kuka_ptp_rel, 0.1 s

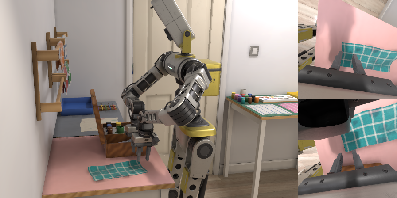R joints 49 5 -86 99 48 -89 -6, 291 83 73, 2 11 -99, 99 12 3, 30. L joints 63 58 -104 129 52 -65 -4, 283 178 70, 5 -11 -99, 99 12 4, 31. Torso joints 487. Base. Camera 572 1535 716, -22 -94 -25, -98 22 2

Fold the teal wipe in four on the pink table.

R: PTP_REL {A1 0.06, A2 0.28, A3 -0.17, A4 0.25, A5 -0.10, A6 0.37, A7 -0.72}
L: PTP_REL {A1 -0.46, A2 -0.02, A3 -0.04, A4 0.38, A5 -0.87, A6 -0.17, A7 1.42}
